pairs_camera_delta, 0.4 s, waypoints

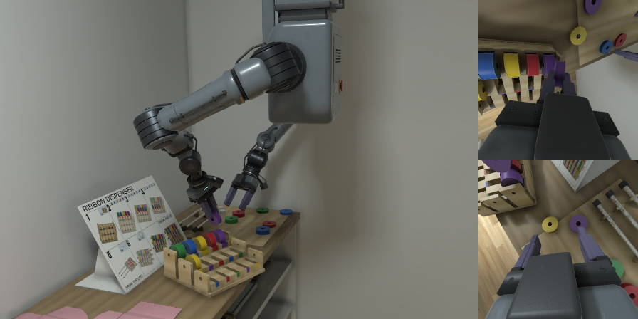R -17 176 1861, -44 86 -27, -69 -13 71, 76. L -95 182 1648, 31 83 46, 65 -54 54, 18. Base. Camera 677, -3 -98 -20

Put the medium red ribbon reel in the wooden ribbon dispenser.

R: position x=+7 y=-3 z=+155 rotation rx=+16.8 ry=+3.1 rz=-17.1 | L: position x=-20 y=+27 z=-128 rotation rx=-14.6 ry=-3.2 rz=+13.8 grip=-18 | base forward=+0 left=+0 turn_left=+0.0
